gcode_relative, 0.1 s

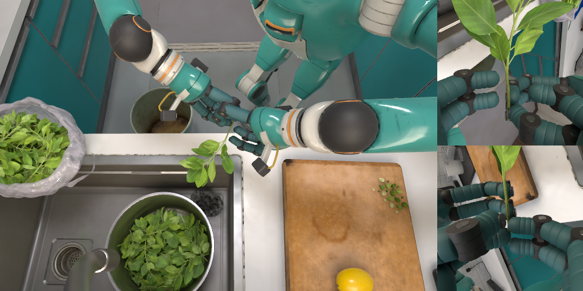R 475 168 981, -28 75 -59, 12 -59 -80, 0, tips 0 -8 129, 12 6 130, -12 6 130. L 501 171 980, 28 -70 -66, 23 -61 75, 27, tips 0 26 129, 12 -18 131, -12 -18 130. Camera 661 344 1481, -23 -30 -93, -72 70 -4

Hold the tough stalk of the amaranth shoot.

T1 G91 G1 X-0.3 Y-0.4 Z0.0 A2.3 B0.6 C-0.1 S0.0
T2 G91 G1 X1.7 Y0.7 Z-0.6 A-2.8 B-1.2 C-1.0 S23.7
T2 M100 (thumb) 0.0 -2.6 0.2
